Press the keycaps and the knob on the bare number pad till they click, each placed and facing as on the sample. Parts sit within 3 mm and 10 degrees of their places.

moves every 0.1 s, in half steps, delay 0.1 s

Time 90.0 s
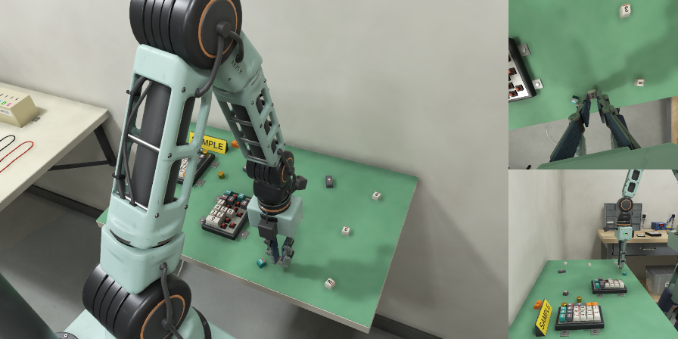C543 R492700391500600500595500469016e477549360

R397474590498392501500
R400480586498394501500
R414492575500396500500e505516532
R430504559501400502500e516522535
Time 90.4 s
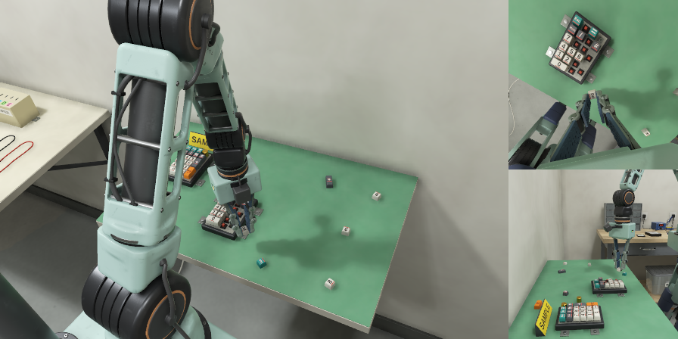C543 R471694409500600499588500547016e471549364

R456510540501422502500e517520529
R477512520501448502500e513516518
R491508508501474502500
R498504501501492502500
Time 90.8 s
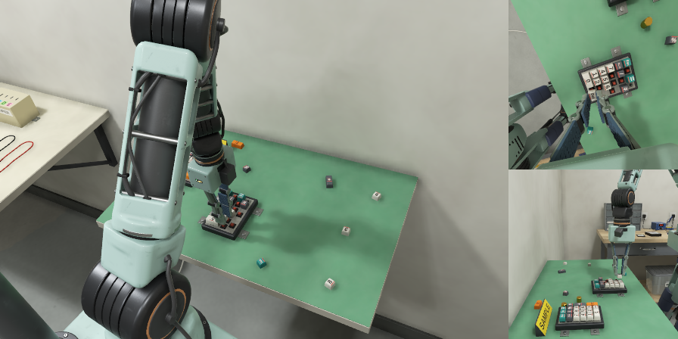C543 R461695418500600499547500588016e473553370

hold
hold
R502510499
R503518498500500500492
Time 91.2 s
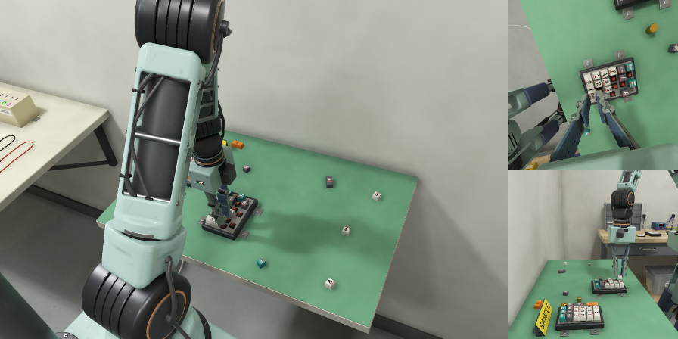C543 R460696418500600500543500590016e474553370

R502520499
R502518499
R500520500
R501522502
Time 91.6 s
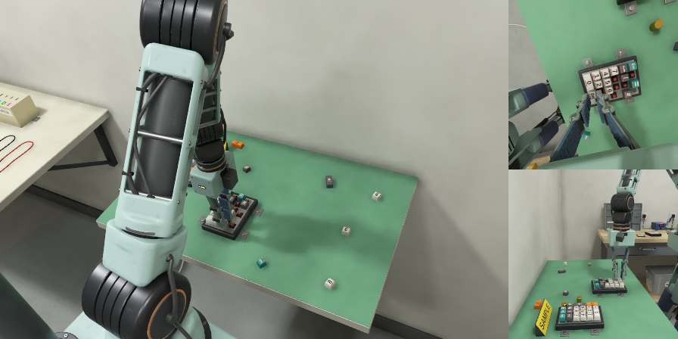C543 R461700418500600500543501590015e474555373

R501526502
R501532502
R501534502
R501532502
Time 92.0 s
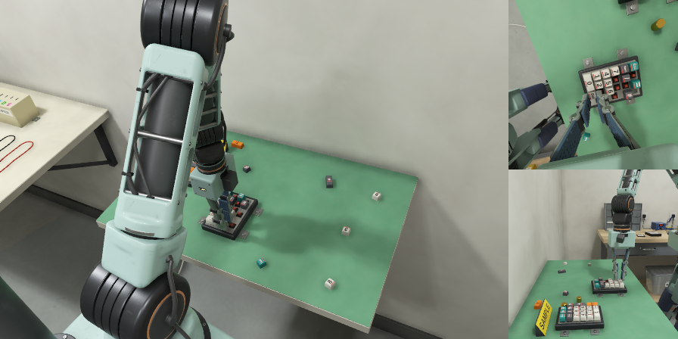C543 R461700418499600500543500590015e474556374

R501518502
R501502502499502498510
R501500502499500498506
hold
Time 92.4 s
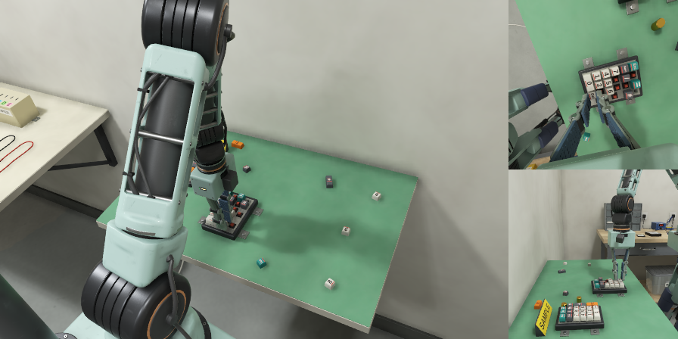C543 R461700418500600500544500590021e474556374

R500498500502500499500
R500498500
hold
hold
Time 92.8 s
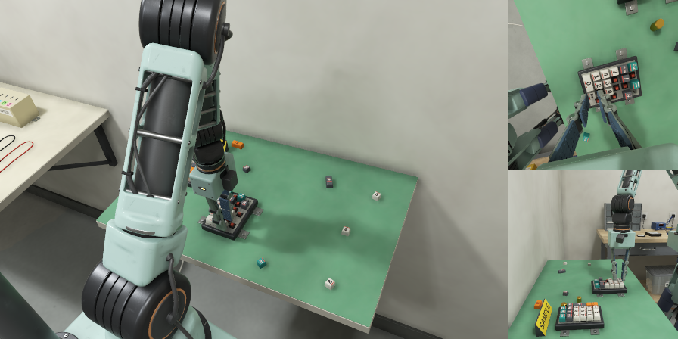C543 R461700418500600500543500590021e474555374

R502488499500502500500
R506478494500504500508
R521476476500514500500
R537482455500526500500
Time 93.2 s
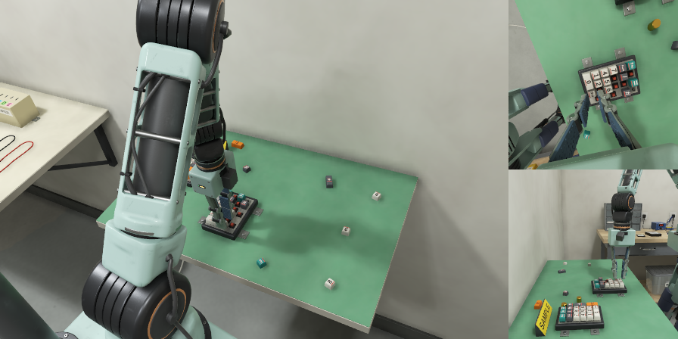C543 R461698418500600500545500589023e474554371

R557494432500540500500
R572504414500552500500
R572514416499552503500
R562522427498544501500
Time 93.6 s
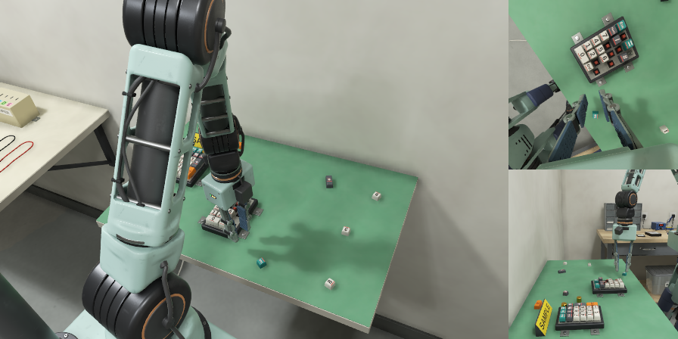C543 R473696404500600501568499573029e475549362

R542526452499528498500
R522524474499514498500
R507512492499506498500
R502504499
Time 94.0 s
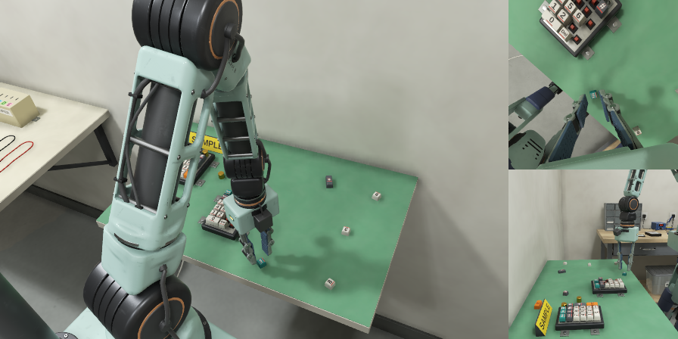C543 R482701393500600501583500556029e478549360

R500500500
hold
R500502500
R500510500
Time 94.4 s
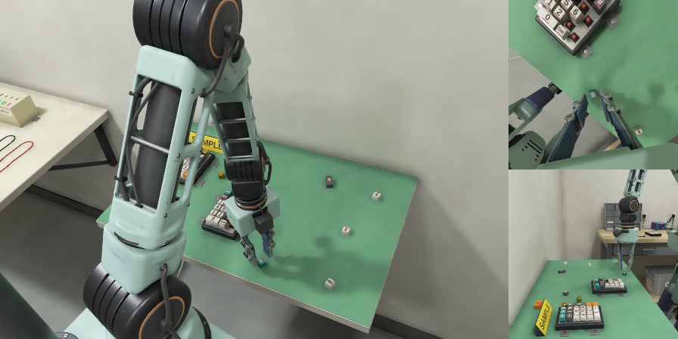C543 R482701393500600500584500555029e478549361

R502520499500498500500
R502520499
R500512500500500500483
R500506500500500500500
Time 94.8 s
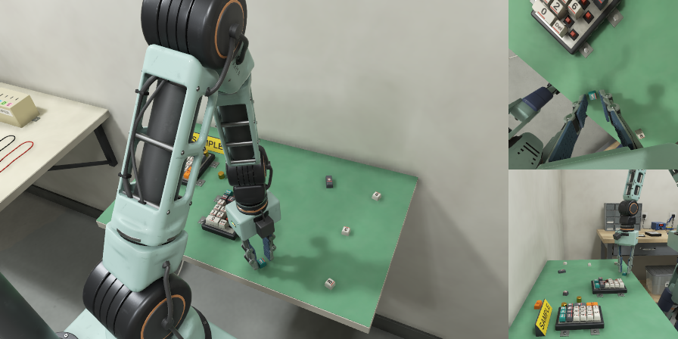C543 R483705392500600500583500555029e479552364

hold
hold
hold
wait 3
R498498501500502500500
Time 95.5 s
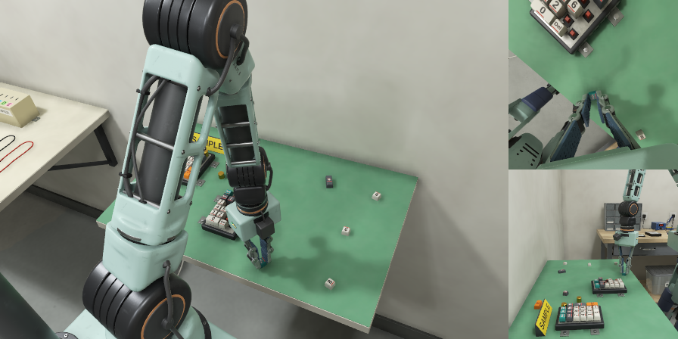C543 R483705393500600500583500556015e479552365

R498490504500514500500
R496482509500530500500
R493474523500560500500
R486470540501588502500
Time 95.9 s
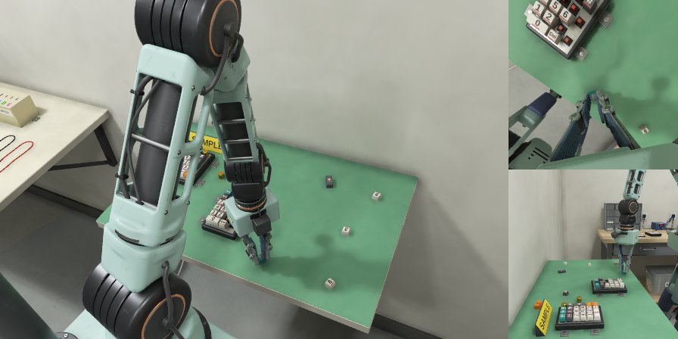C543 R482702395500600500594500534015e476550363

R478468561501602502500
R474468578501604502500
R470470587501606502500
R468476588500606500500
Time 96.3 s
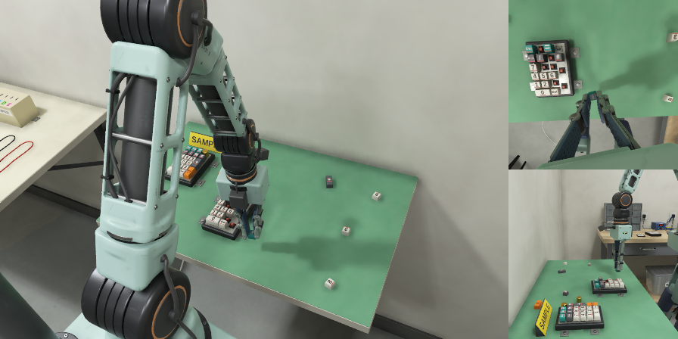C543 R477696408500600500594500467015e468549365

R469484590500606500500
R468492593501608502500
R471500589501608502500
R471504582501606502500
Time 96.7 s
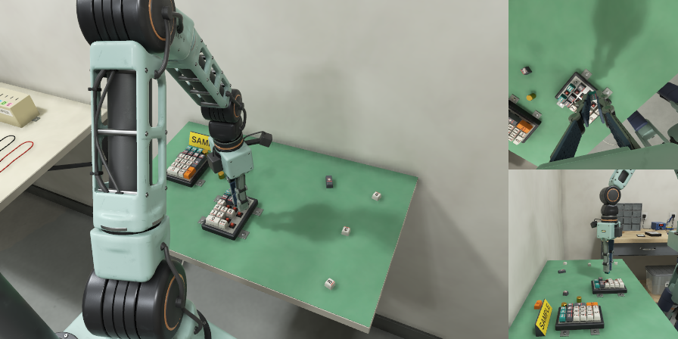C543 R470693428500600499542500409015e458552375

R477508567503604501500
R484510551502600499500
R490510531502574499500
R495510515502546499500
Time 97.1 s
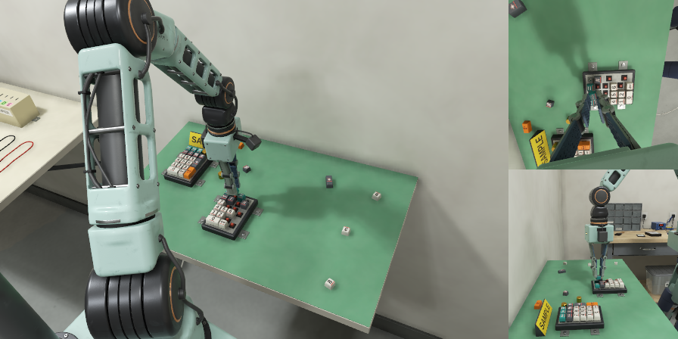C543 R466695442500600499465499406015e446560385

R499506503503520501500
hold
hold
hold
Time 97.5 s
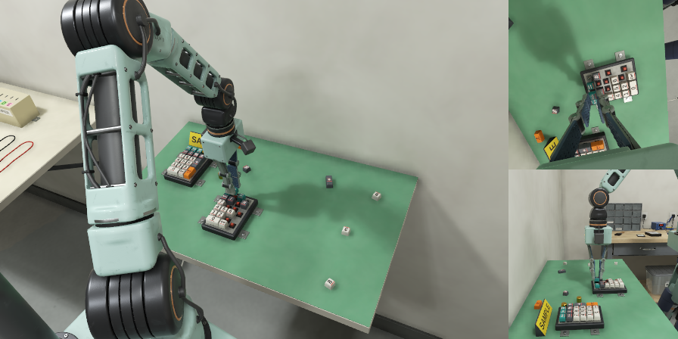C543 R465696442500600500457500410015e445561386

R498508501500500500500
R498516501
R500518500
R500514500
R500510500
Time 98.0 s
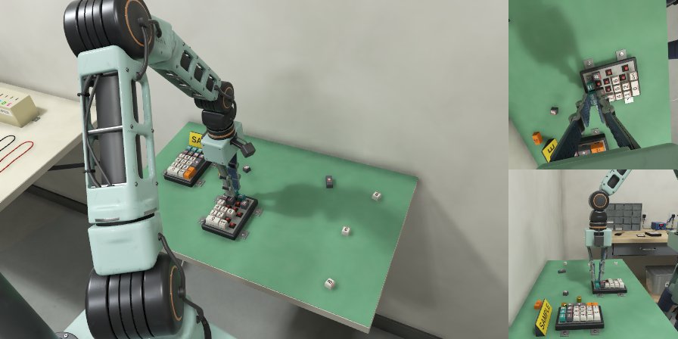C543 R465698442500600500457500410015e446562387

R501504502500500500506
hold
R500500500
hold
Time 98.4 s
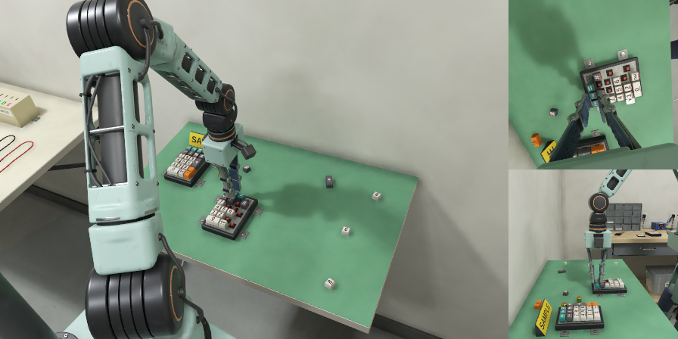C543 R465699442500600500457500410021e446563388

hold
R499496498
R501492497500500500479
hold
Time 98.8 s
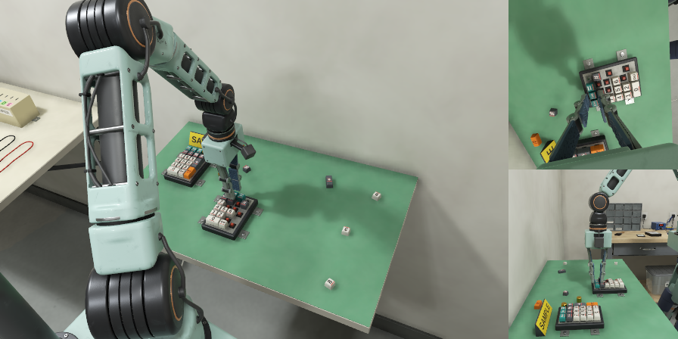C543 R465698442500600500457500410019e446562387

hold
hold
hold
R500510500
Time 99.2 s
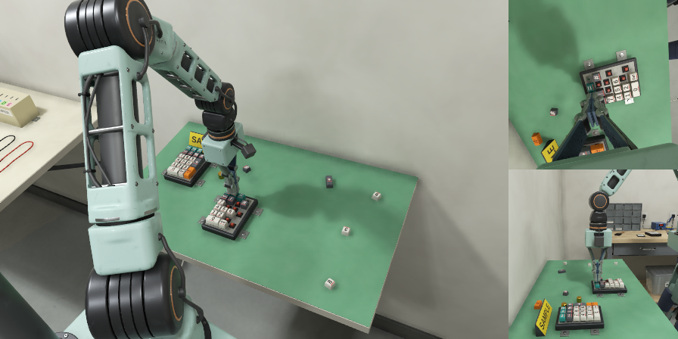C543 R465698442500600500457500410000e446562387

R500522500
R501528502
R501530502
R501532502
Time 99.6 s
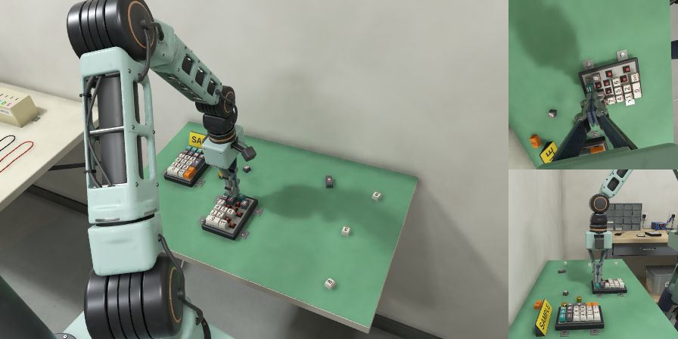C543 R465700442500600501457501410000e446563388

hold
hold
R501510502497500499523
R501490506
R504478519499506498500
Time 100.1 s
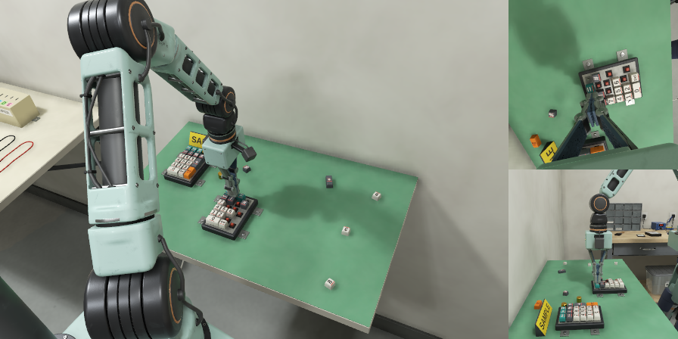C543 R465700442500600500457500410002e446563388

R508476537500514500500
R515490573500526500500
R523506602500538500500
R522516610500540500500
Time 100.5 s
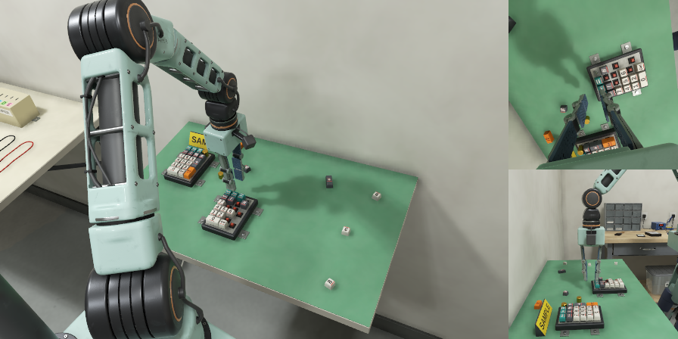C543 R468697453500600499444500417029e445570394

R520520602502536499500
R514520568503524501500
R508518537503512501500
R504510514
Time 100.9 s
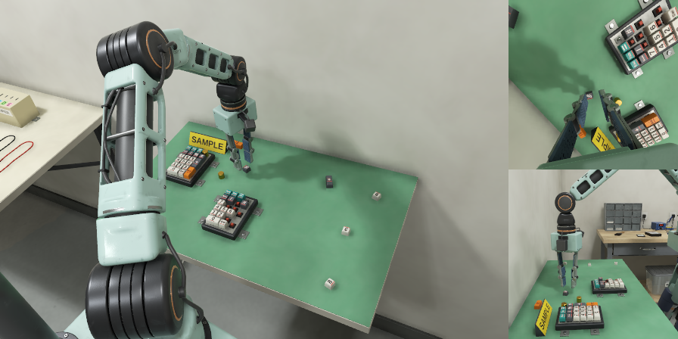C543 R471700471500600499428499431029e446582403

R500504504502502499500
hold
hold
R500510500
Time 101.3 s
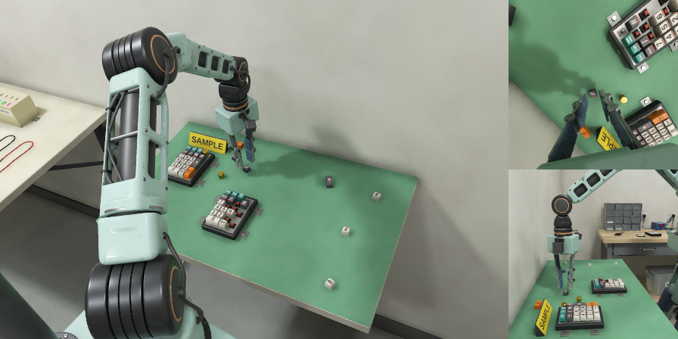C543 R472702473500600499426500433029e446584404

R500522500500498500500
R500522500
R500514500500498500483
hold
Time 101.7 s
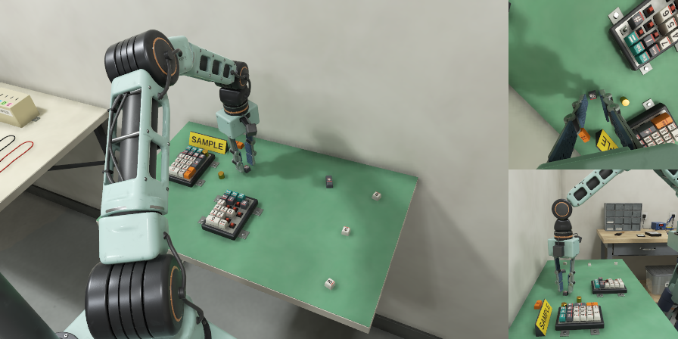C543 R472705473500600499426500432029e446586405

R500502500
hold
hold
hold
hold
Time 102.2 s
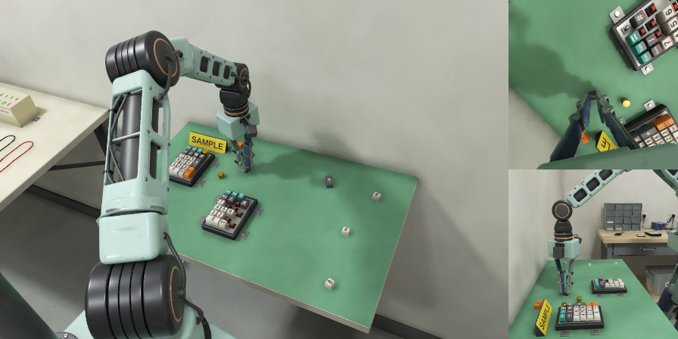C543 R472706473500600499427500432015e446586405

hold
R500498500500498500500
R500488496500482500500
R500474488500460500500
R499464470500430500500
R496460449500406500500e529432458
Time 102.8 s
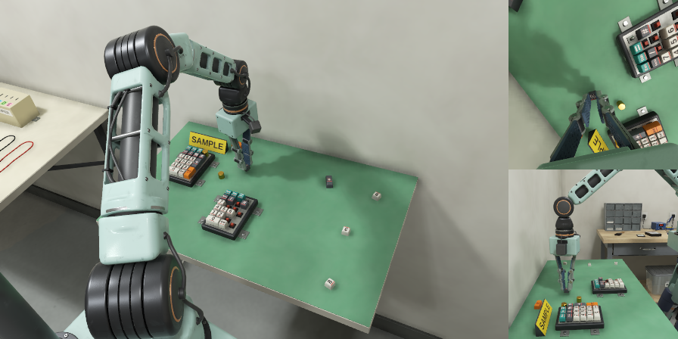C543 R472701470500600500451500413015e448580402

R491460424500396500500
R490464404500394500500
R489474393499392498500
R489486398497394499500
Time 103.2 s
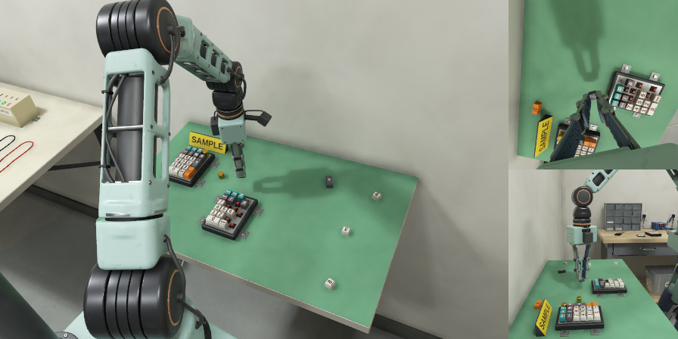C543 R470694453500600501517501401015e453567392

R490500415497394499500
R495510436497396499500
R497514463497420499500
R499514482497444499500
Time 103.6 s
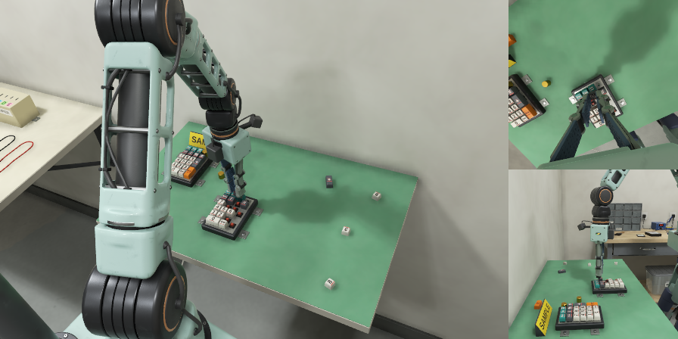C543 R468694436500600501584500446015e460556380

R499510494498472501500
hold
hold
hold
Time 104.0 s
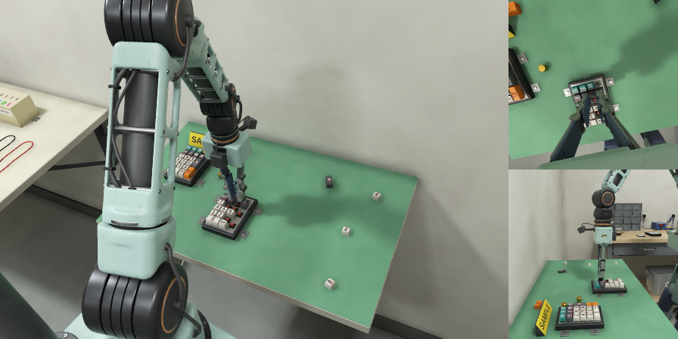C543 R468696435500600500590500457015e462557380

R500508500
R499516498
R499518498
R500514500
R500508500
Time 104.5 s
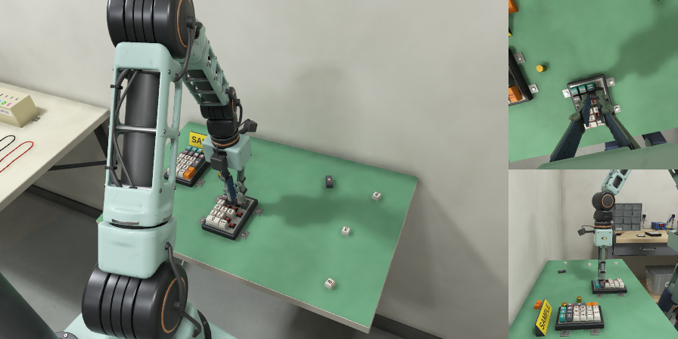C543 R468699435500600500590500456015e462559382

R500504500500500500506
hold
hold
hold
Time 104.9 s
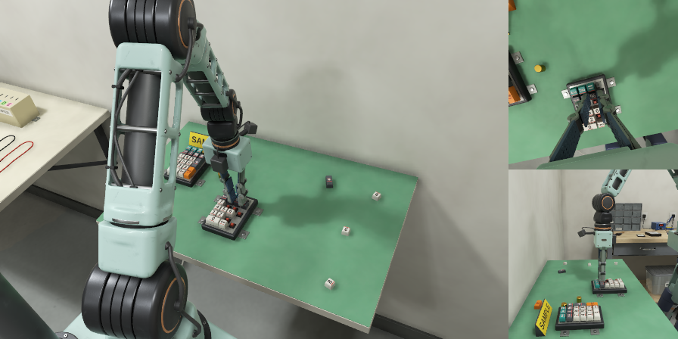C543 R468699435500600500590500456020e462559383

R500500500
R501496502
R501492502500500500480
hold
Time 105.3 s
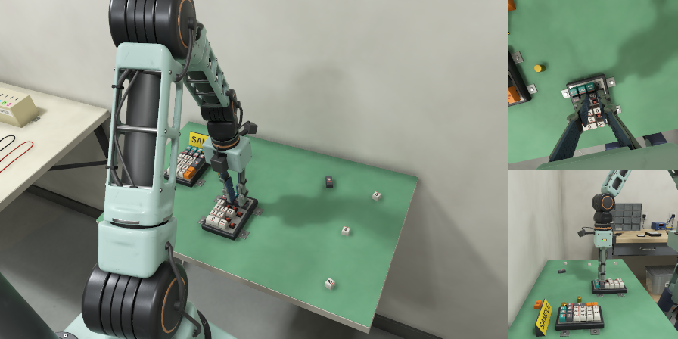C543 R468699435500600500590500456021e462559382

hold
hold
R500500500
hold
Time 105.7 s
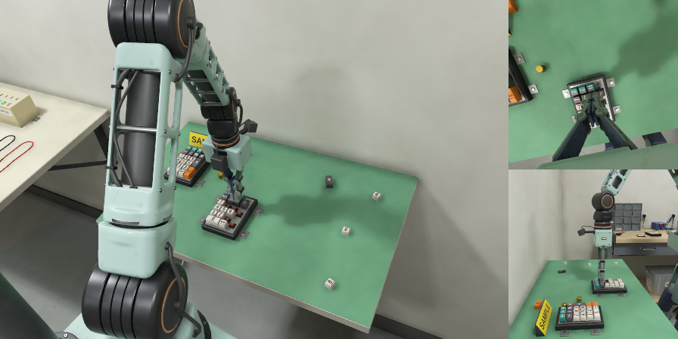C543 R468698435500600500590500456000e462558382

R500502500
R500510500
R500520500
R501528502
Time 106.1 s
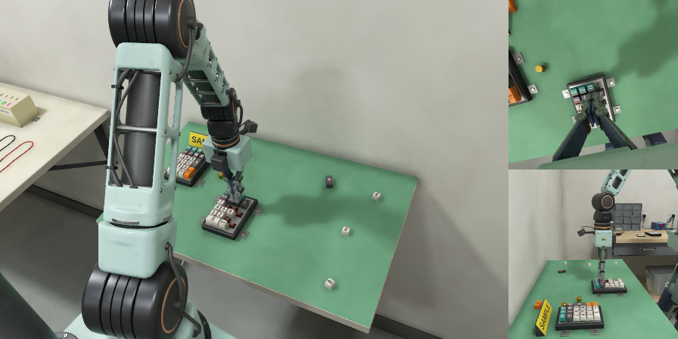C543 R468699435500600500590500456000e462559382

R501532502
R501532502
hold
hold
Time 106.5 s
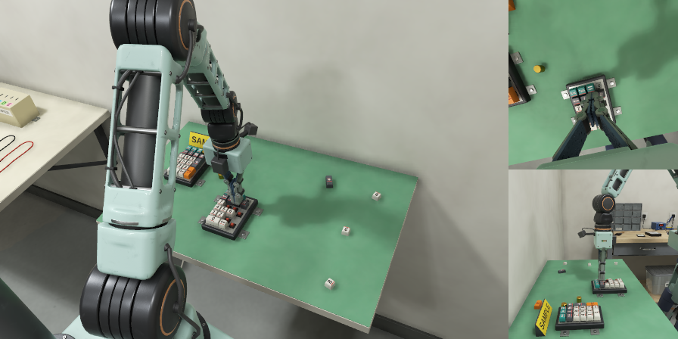C543 R468700435500600500590500456000e462560384

R499508503500500500540
R500486507500500500540
R500468523502500499540
R497460543502502499534
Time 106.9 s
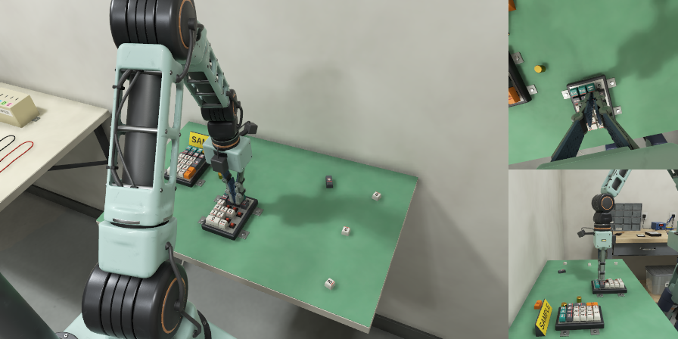C543 R468698437500600500590500456022e462558382

R494466573
R494478601502504499500
R493488620
R491494628503504498500
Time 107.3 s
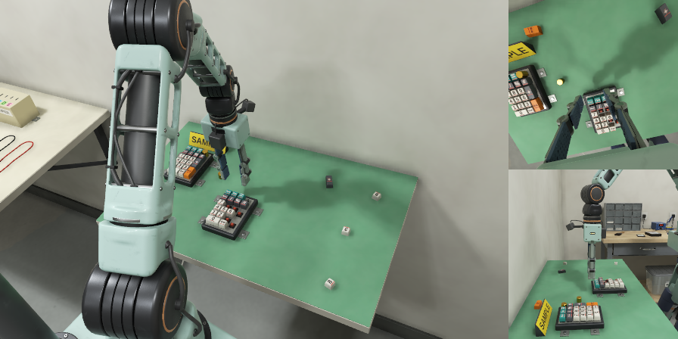C543 R467692451500600501589500455048e461562386

R493502634503504498500
R491508635505504497500
R493514627506504499500
R493520615506504499500
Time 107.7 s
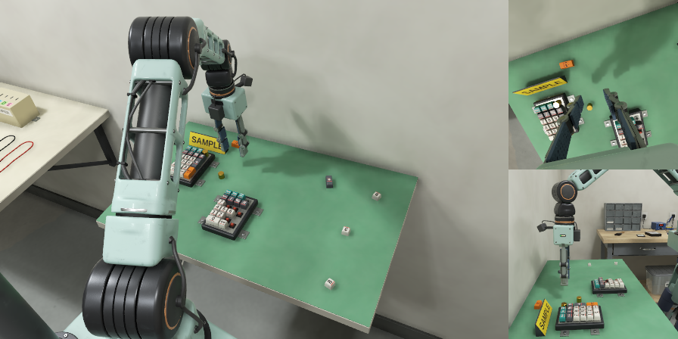C543 R465692478502600502588499452048e459579400

R497526585
R498530559
R500532532504502500500
R501532513
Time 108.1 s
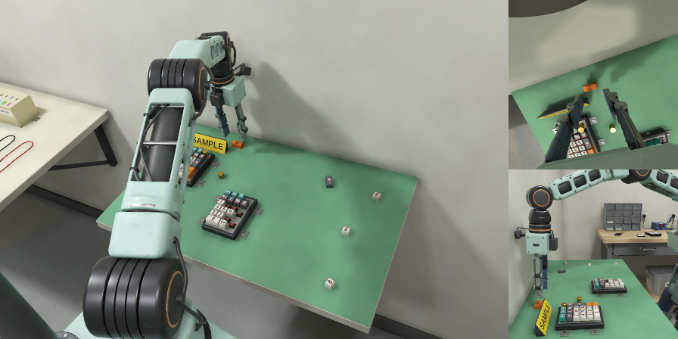C543 R464697497502600503587500450048e457602411

R500518504
hold
hold
R500500500
